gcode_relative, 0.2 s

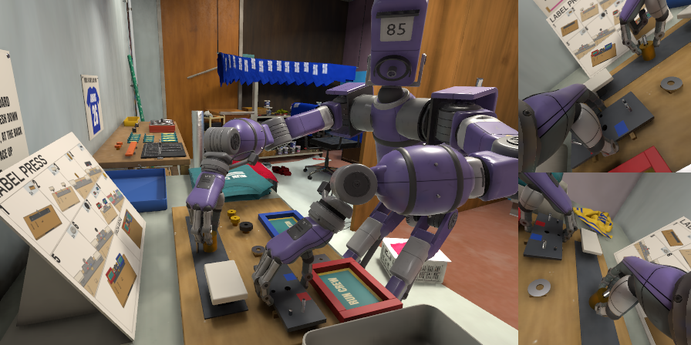R 714 6 63, 0 1 -100, 77 64 1, 23, tips 16 27 124, 24 66 125, 6 65 125, -11 43 55. L 656 209 39, 1 0 -100, -97 26 -1, 63, tips 16 -8 124, 21 -86 125, 4 -86 125, -13 -86 122. Base. Camera 954 562 390, -53 -80 -29, -84 54 3

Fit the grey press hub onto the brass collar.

T1 G91 G1 X-0.5 Y0.4 Z-5.0 A0.0 B0.0 C0.0 S8.5
T1 M100 (thumb) -0.4 -10.1 3.5
T1 M100 (index) 1.0 4.7 1.6
T1 M100 (middle) 0.2 4.2 1.8
T2 G91 G1 X0.0 Y0.0 Z0.0 A0.0 B0.0 C0.0 S47.7
